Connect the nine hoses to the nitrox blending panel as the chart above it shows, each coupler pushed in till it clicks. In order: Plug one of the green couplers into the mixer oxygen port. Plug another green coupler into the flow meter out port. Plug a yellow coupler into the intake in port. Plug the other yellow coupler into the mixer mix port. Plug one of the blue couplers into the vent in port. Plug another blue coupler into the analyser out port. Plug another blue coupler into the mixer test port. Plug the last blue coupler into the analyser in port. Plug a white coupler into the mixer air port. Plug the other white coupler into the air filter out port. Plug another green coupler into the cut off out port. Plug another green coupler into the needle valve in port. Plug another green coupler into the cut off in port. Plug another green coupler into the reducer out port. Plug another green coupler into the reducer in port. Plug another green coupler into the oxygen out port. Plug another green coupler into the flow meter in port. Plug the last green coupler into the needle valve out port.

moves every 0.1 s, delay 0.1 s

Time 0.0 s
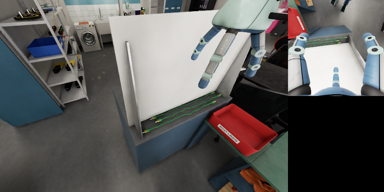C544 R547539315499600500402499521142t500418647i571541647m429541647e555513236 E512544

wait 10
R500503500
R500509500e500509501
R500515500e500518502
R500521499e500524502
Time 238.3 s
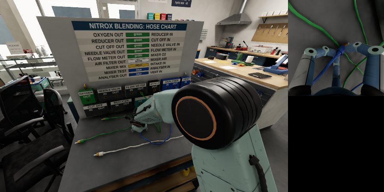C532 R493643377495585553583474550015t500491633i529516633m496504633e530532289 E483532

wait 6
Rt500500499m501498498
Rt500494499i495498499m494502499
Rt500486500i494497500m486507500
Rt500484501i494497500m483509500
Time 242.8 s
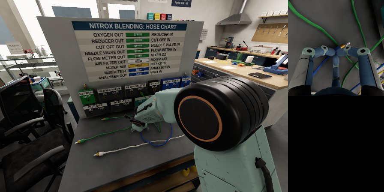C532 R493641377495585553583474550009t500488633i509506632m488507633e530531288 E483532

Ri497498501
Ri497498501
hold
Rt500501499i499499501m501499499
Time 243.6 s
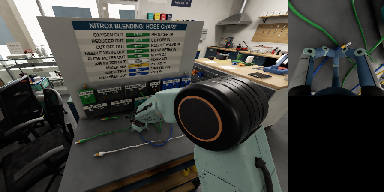C532 R493641377495585553583474550000t500492630i504503630m492504630e530531288 E483532

R500502501t500500503i500499503m501500503
Rt500502503m502499503
R500503501t500503502m503499502
Rt500503499i500499500m501500499
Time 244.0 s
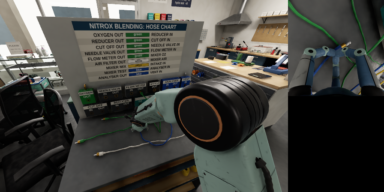C532 R493641377495585553583474550000t500491633i504503632m492504633e530531288 E483532

Rt500503497i496497497m505497496
Rt500504497i495496497m506497496
Rt500505497i494496497m506497496
hold
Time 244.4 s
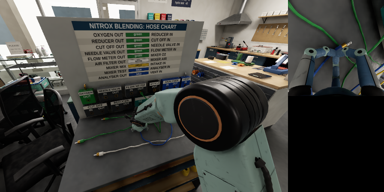C532 R493641377495585553583474550000t500492633i505504632m492504632e530531288 E483532

Rm506497496
Ri493495496m507496495
R500501500500500500500t500502497i496497497m504498496
R500499500t500493500i506502500m496503499
R500499501t500485501i515508501m488508500
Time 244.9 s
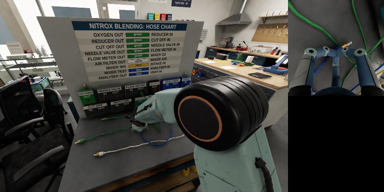C532 R493641377495585553583474549000t500492633i505504632m493504632e530531288 E483532

Rt500484501i517509502m486509501
Rt500489500i515508501
Ri508504501
Ri502502500
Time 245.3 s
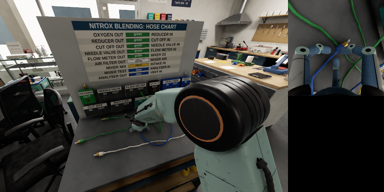C532 R493640377495585553583474550034t500475633i522512632m479512633e530531288 E483532

hold
R500502502i499500500
R500504506
R500504506
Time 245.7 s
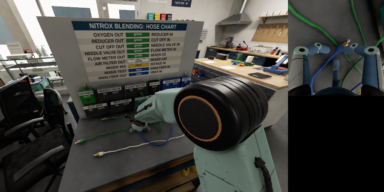C532 R493641378495585553583474550036t500474633i522513633m478513633e530532289 E483532

hold
R501500500
hold
hold
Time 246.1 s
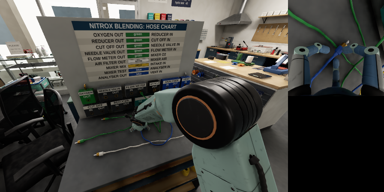C532 R493642379495585553583474550036t500474633i522513633m478513633e530532289 E483532

Ri500499500
Rt500505500m504497500
hold
Rt500504500m504497500
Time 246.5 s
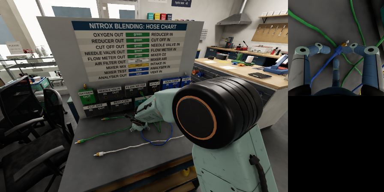C532 R493642379495585553583474550033t500477633i522513633m479512633e530532289 E483532

Rt500503500m505497500
Rt500503500m505498500
Rt500503500m505498500
Rt500503500m505497500
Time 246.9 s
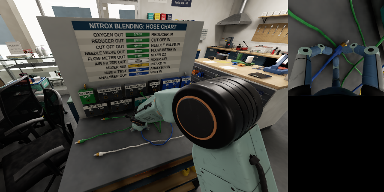C532 R493642379495585553583474550025t500482633i523513633m486509633e530532289 E483532

Rt500504500m505497500
Rt500504500m505497500
Rt500504500m505497500
Rt500504500m500500499
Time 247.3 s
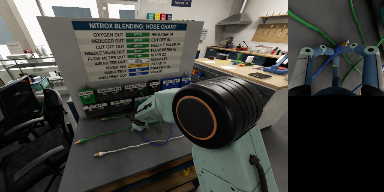C532 R493642379495585553583474550018t500486633i523512633m490506633e530532289 E483532

Rt500503498i494497498m506497496
Rt500510492i484492491m515491487
Rt500515488i477487484m522486479
Rt500516487i479488484m523485477
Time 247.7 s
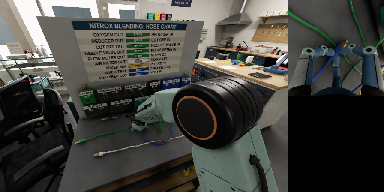C532 R493641379495584553583474549009t500489631i514508627m493506632e530532289 E483532

Rt500516488i484491490
Rt500515490i495498501m519484481
R500500500t500512493i504503508m513485487
Rt500508496i508505510m507486493
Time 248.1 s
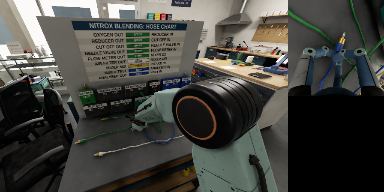C532 R493642379495585553583474550000t500492631i500500619m502509630e530532289 E483532

Rt500508496i507504509
Rt500509495
Ri505503507m506486492
R501496497
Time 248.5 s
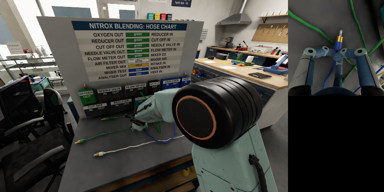C532 R493642379495585553583474550000t500492632i502500621m503510632e530532289 E483532

R502489492t500510494i504503507m506485491
R502483484
R502481476t500511494i503502506m507485490
R502484471
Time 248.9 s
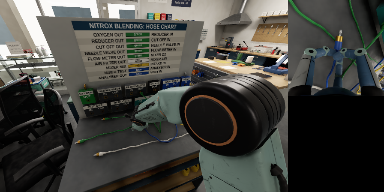C532 R494636373495584553583473550000t500492633i502501622m504510633e533527283 E483532

R503488471t500512493i502502505m508484489
R502493477t500512492
R500496484i502501504
R500498490
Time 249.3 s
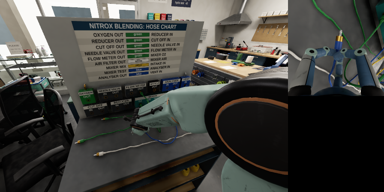C532 R495632362495584553583473550000t500493634i501501623m503510634e537523275 E483532

hold
hold
hold
R498506503
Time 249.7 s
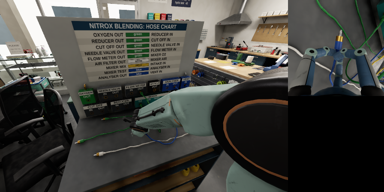C532 R495632361495585553583474550000t500493634i501501623m503510634e537523274 E483532

R496513505
R495519507
R495520507
R496517506
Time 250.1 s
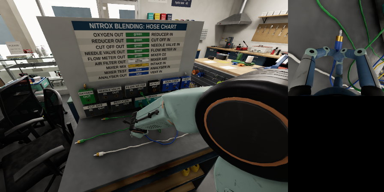C532 R493638363495585553583474550000t500493634i501501623m504510634e534525278 E483532

R497511505
R498505503
hold
hold
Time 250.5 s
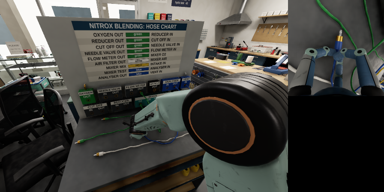C532 R492642365495585553583474550000t500493634i501501623m504510634e532528282 E483532

Rm509485488
Rt500505494i506503505m502489491
Rt500492499i515508508m488497497
Rt500483500i520511510m476504500
Rt500482501i521512511m475505501
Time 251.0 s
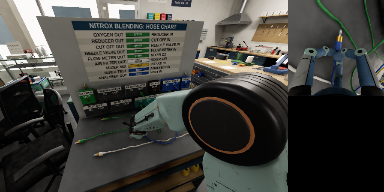C532 R492642365495585553583474550004t500487633i507503625m498510632e532527282 E483532

Rt500488500i511508504m482504500
Rt500496499i504503501m492501500
Rt500500499m498500500
Rt500501499
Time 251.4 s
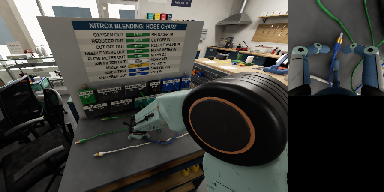C532 R492642365495585553583474550037t500473633i522513633m477513632e532527282 E483532

hold
hold
hold
hold
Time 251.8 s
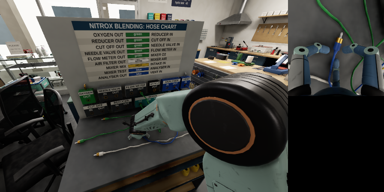C532 R492642365495585553583474550036t500474632i522513633m478513633e532527282 E483532

hold
R500499500
R500497500
R500494499
R500489498
R500484496
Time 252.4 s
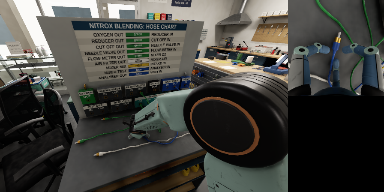C532 R492640365495585553583474550036t500474632i522513633m478513633e533526280 E483532

R501485490
R502488485
R501490487
R501493492
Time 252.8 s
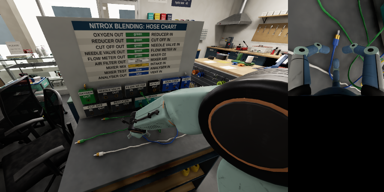C532 R493634360495585553583474550036t500474632i522513633m478513633e536523275 E483532

hold
R500499500
hold
hold
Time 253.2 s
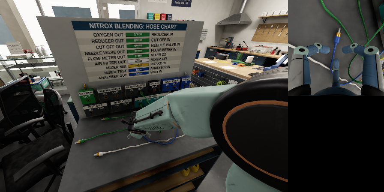C532 R493632359495585553583474550036t500474632i522513633m478513633e537523274 E483532

R501499500498498500500
R502499501496496500500
R502498502494493499500
R503499502492491498500
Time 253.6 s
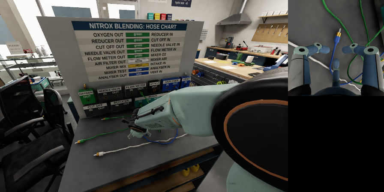C532 R493632359493587548579476556036t500474632i522513633m478513633e537523274 E483532

R503499502491490498500
R502499502491488498500
R501499502493486499500
R501501503495486499500
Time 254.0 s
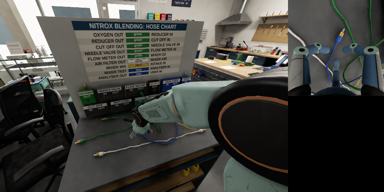C532 R494631360488592536568481571036t500474632i522513633m478513633e538524276 E483532

R501502503497486499500
R500503503500485500500
R500503502503485502500
R500503501505486503500
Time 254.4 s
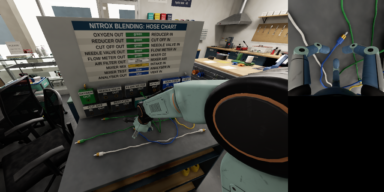C532 R494632361482593532553482583036t500474632i522513633m478513633e538524278 E483532

R499503500506487504500
R499503500506488505500
R500503501506490505500
R500502501505492505500
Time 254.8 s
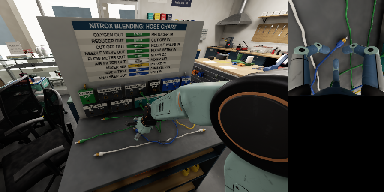C532 R494634362469588537538476589036t500474632i522513633m478513633e540524277 E483532

R499502501504494504500
R499501501503496503500
hold
R500501500501499500500
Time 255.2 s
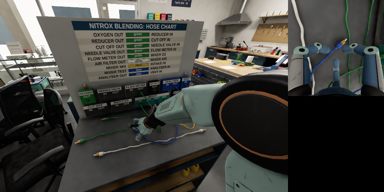C532 R494634362463585538533474591036t500474632i522513633m478513633e540524277 E483532

hold
hold
R496504506
R493509511500501500500
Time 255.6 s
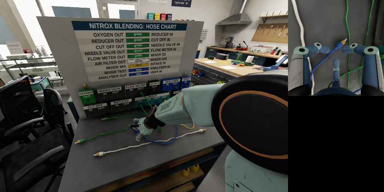C532 R494634363463585538533473591036t500474632i522513633m478513633e540524278 E483532

R493514510
R495515506500501500500
R498513503
R499510501
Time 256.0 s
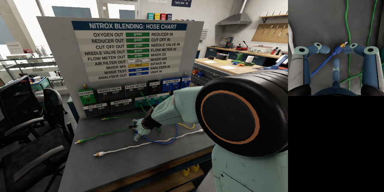C532 R491640366464585539534474590036t500474632i522513633m478513633e537527283 E483532

hold
R500502500
hold
R500501500500500500500
Rt500504501i495497500m504497500
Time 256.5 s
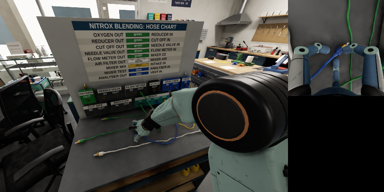C532 R491642366464585538534474590035t500475632i522513633m478514633e537528285 E483532

hold
Rt500504500i495497500m504497500
R500501501t500504500i499500500m504497500
Rm504497500
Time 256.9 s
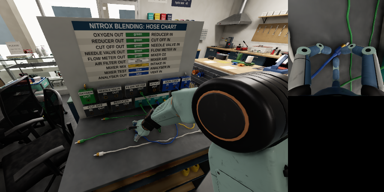C532 R491642366464585539534474590027t500479633i519511633m482510633e537528285 E483532

Rt500503500m504498500
Rt500504500m505498500
Rt500504500m505498500
Rt500504500m504497500
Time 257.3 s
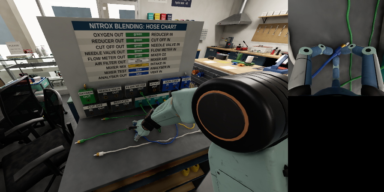C532 R491642366464585539534473590020t500483633i519511633m487508633e537528285 E483532

Rt500504500m500500499
Rt500504500
Rt500504500
Rt500505500
